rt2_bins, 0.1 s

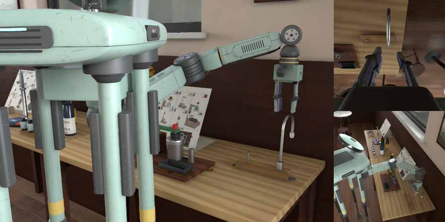R 477 -557 260, -3 1 -100, -46 -89 0, 39. Base. Camera -743 -359 522, 96 18 -23, 18 -98 -2

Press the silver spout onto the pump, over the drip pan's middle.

0 129 128 120 129 129 127 171 128 128 128
